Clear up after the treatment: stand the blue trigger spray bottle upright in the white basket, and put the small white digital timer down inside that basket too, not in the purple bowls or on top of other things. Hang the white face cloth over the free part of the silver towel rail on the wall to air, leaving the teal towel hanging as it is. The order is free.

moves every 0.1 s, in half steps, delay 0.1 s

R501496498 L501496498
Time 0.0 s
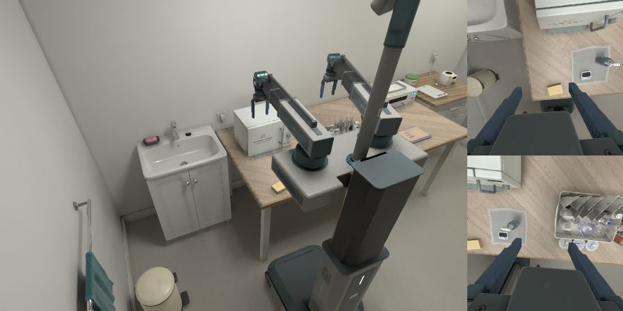C540 R643732676500600501592500539080e645669650 L530732619500600500592500538080e538669595

R491496485502508501500 L495496486
R478496465502522499500 L488496468
R462496442503538497500 L479496447
R450496425505550497500 L471496430
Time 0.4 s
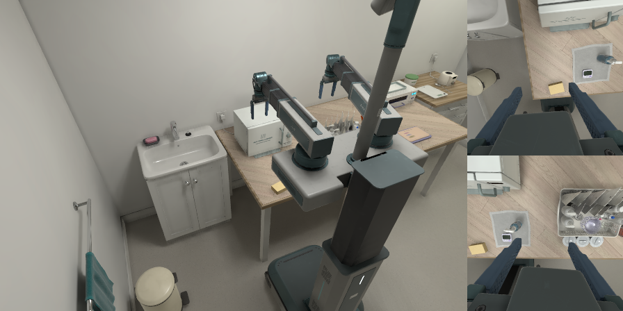C540 R640732671501600502596499528080e643669646 L528732615500600500592500538080e537669592

R444496415507556498500 L469496421
R444496415507558498500 L470496420
R444496415507560498500 L469498421
R444496415505560497500 L469498421
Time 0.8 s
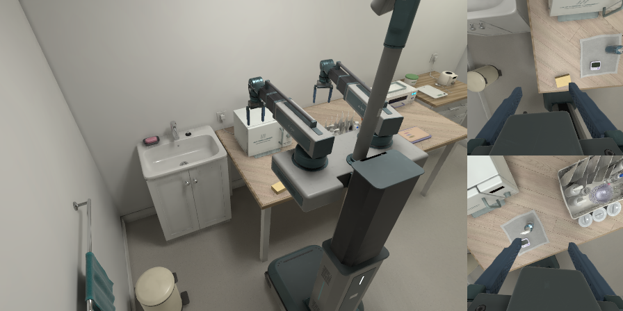C540 R628732653504600506599497485080e632669627 L521732598500600500592500538080e532669577

R444496415505560497500 L469498421
R444496415505560497500 L469498421
R444496415507560498500 L469498421
R444496415506558500500 L469498421
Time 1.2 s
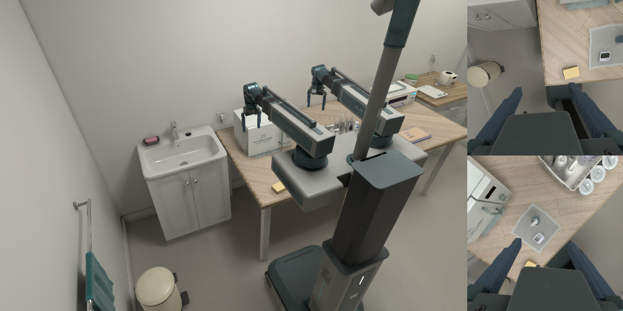C540 R615732635509599507582496443080e620669608 L514732582500600500592500538080e528669561

R446496415506558500500 L469498421
R446496415505560497500 L469498421
R454496426505552497500 L475498431
R465498445504538499500 L482498450
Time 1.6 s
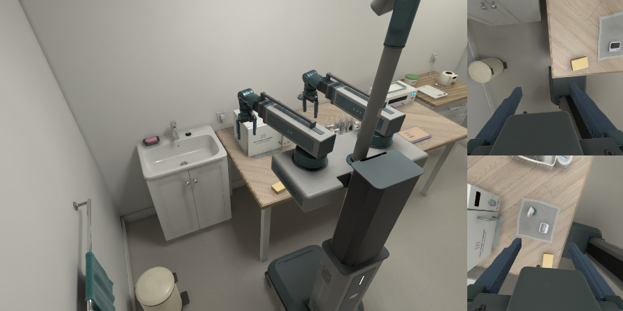C540 R603731616514599507550499414080e609669592 L508732565500600500592500538080e523669546

R482498468502522501500 L491498473
R495498488 L497498489
R501498498499502502500
hold
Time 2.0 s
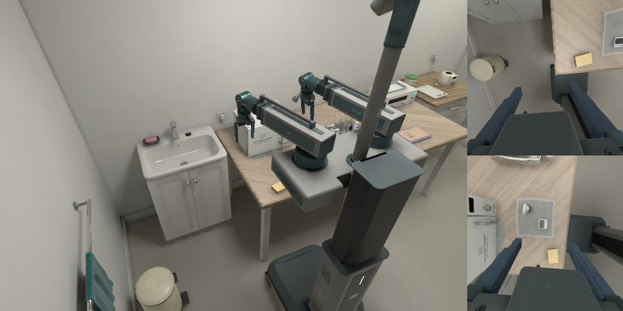C540 R600731611515599506538500408080e604669585 L505732560500600500592500538080e522669540

hold
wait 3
L503496497
hold
hold
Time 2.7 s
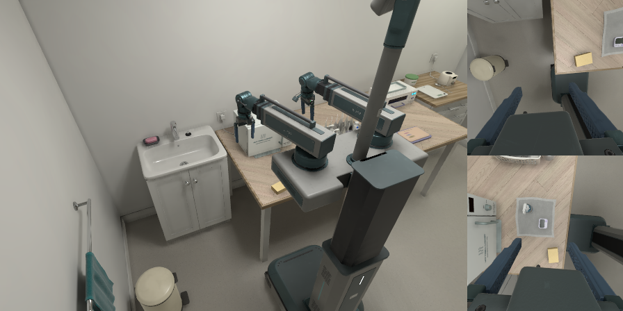C540 R600731611514599506538500407080e604669585 L506732559500600500592500538080e522669540

hold
R501500498 L501500498
R501504498 L501504498
R501512498e500514500 L502512499e499514502
R501518498e500520500 L502518499e499520502
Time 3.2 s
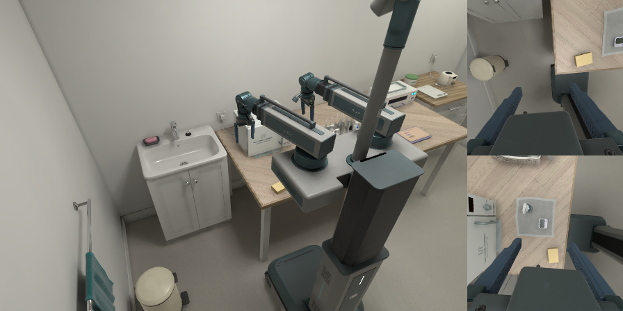C540 R599732611514599506538500407080e604670585 L506733559500600500592500538080e522670540

R501524498e500526500 L501524498e499526502
R502530499e500532500 L501530498e498532501
R502538499e500538500 L501538498e499538502
R502544499e500542500 L502544499e499542502
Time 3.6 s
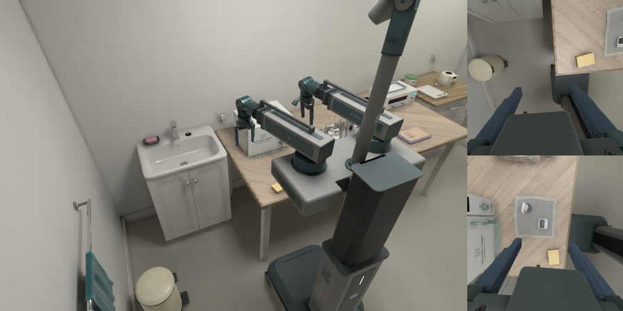C540 R599738611514599506538500407080e604675585 L506739559500600500592500538080e522675540

R501548498e502544501 L502548501e499544502
R501552498e502544501 L502552501e499544502
R501554498e502544501 L501554498e498544499
R502554499e502544501 L501554498e498544499
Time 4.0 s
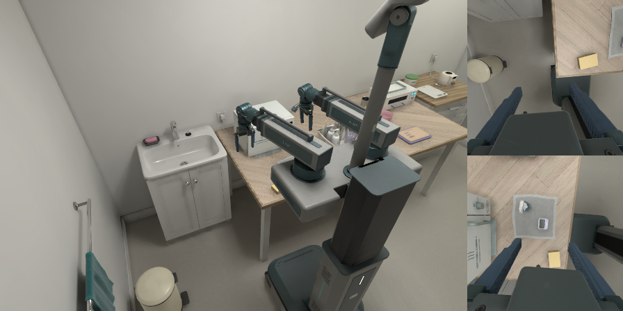C540 R599749611514599506538500407080e605685585 L506749560500600500592500538080e522685540

R502554499e502544501 L501556498e500544500
R501554498e500544500 L502554499e500544500
R501552498e500544500 L502552499e500544500
R502554499e500544500 L501556498e500544500
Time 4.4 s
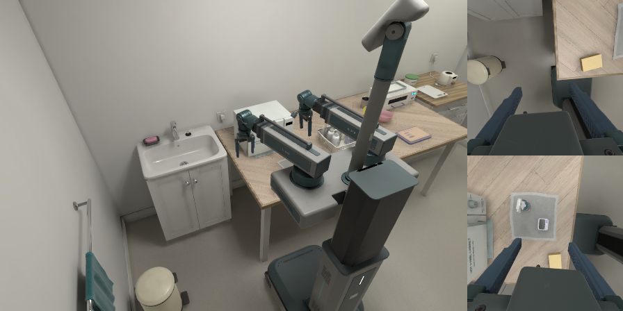C540 R599759611514599506538500407080e605695586 L506759560500600500592500538080e522695540

R502554499e502544501 L501556498e498544499
R501554498e500544500 L501556498e500544500
R501556498e500544500 L502556499e500544500
R501556498e500542500 L502556499e500542500
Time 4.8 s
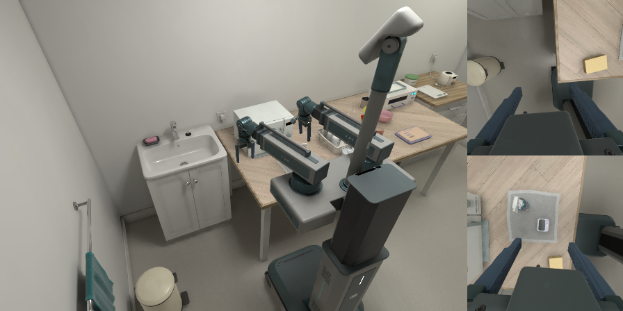C540 R599769611514599506538500407080e605705586 L506769559500600500592500538080e522705540

R502552499e500542500 L501554498e500542500
R502554499e500542500 L501554498e498542499
R501554498e499544502 L501554498e500544500
R501554498e499542502 L502556499e500542500
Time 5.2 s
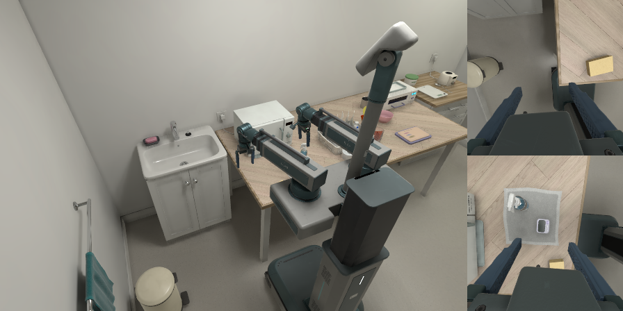C540 R600779611514599506538500407080e605715585 L506779559500600500592500538080e522715540

R501556498e499544502 L502556499e500544500
R501552498e499544502 L501554498e500544500
R502552499e499542502 L501554498e498542501
R502552499e499544502 L500554500e499544502
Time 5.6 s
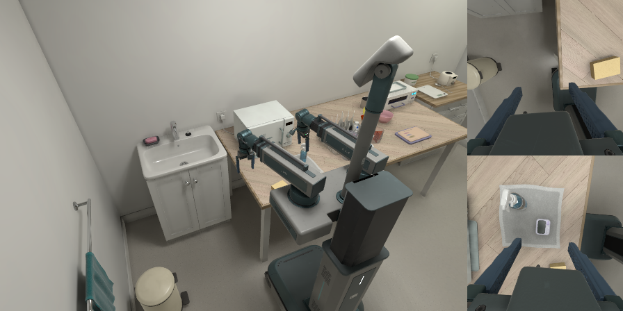C540 R599789611514599506538500407080e605725585 L506789559500600500592500538080e522725540

R500552500e499542502 L502552501e499542502
R500556500e499542502 L502556499e500542500
R501554498e500542500 L501554498e500542500
R502552499e500544500 L501554498e498544499
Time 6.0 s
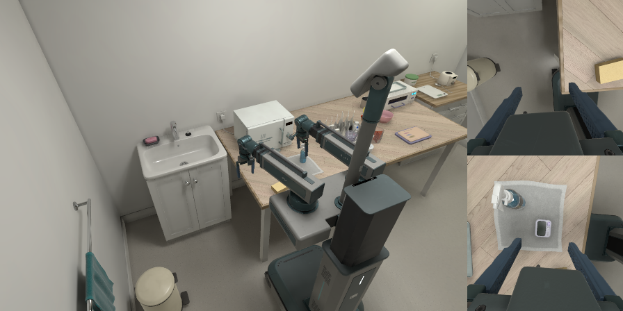C540 R599799611513599506538500407080e605735586 L506799559500600500592500538080e522735540

R502554499e500544500 L501554498e500544500
R501554498e500542500 L501554498e500542500
R501552498e500544500 L501554498e500544500
R501554498e499544502 L502554499e500544500
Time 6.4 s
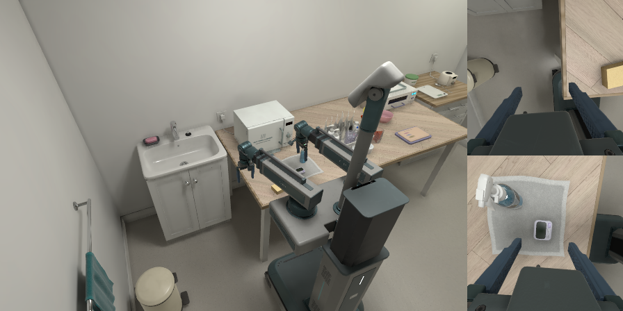C540 R600809611514599506538500407080e605745585 L506809559500600500592500538080e522745540

R501554498e499544502 L502554499e500544500
R501554498e499542502 L500554500e499542502
R500554500e499542502 L500554500e498542501
R502552501e499544502 L501552498e500544500
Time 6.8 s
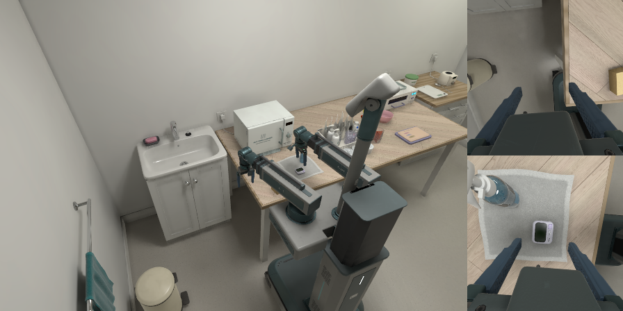C540 R599819611514599506538500407080e605755585 L506819559500600500592500538080e522755540

R502546499e498544499 L502548499e500544500
R501540498e496542499 L502540499e500542500
R501530498e498532501 L501530498e500532500
R501516498e499520502 L501516498e498520499
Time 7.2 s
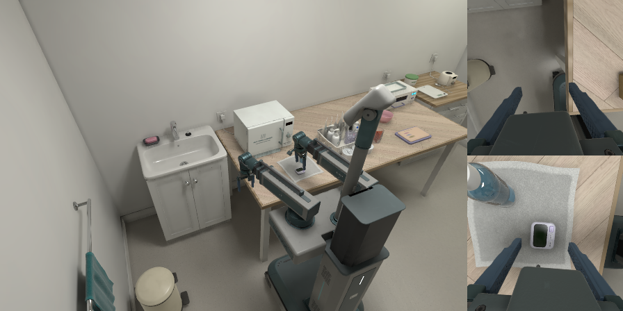C540 R599828611514599506538500407080e604765585 L506829559500600500592500538080e522765540

R501508498e499510502 L500508500e498510501
hold
hold
hold
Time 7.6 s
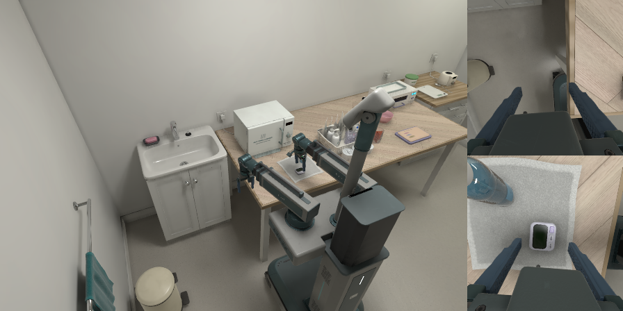C540 R599830611514599506538500407080e604768585 L506831559500600500592500538080e522768540

R502502501 L502500499
R502514501e499516502 L502514499e500516500
R501530498e500532500 L501530498e500532500
R501542498e500542500 L501542498e498542499
R501546498e500544500 L501546498e498544499
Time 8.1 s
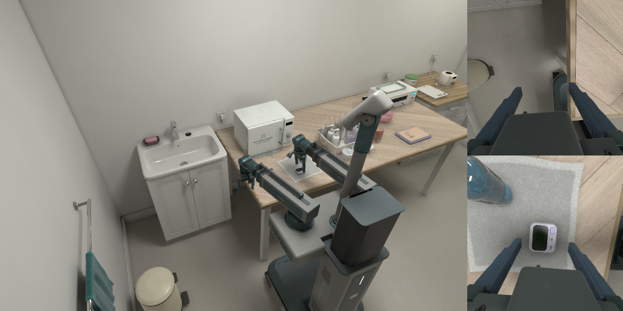C540 R600834611514599506538500407080e604772585 L506834559500600500592500538080e522772540

R501540498e499544502 L500540500e500544500
R501528498e499530502 L500528500e499530502
hold
R502498501
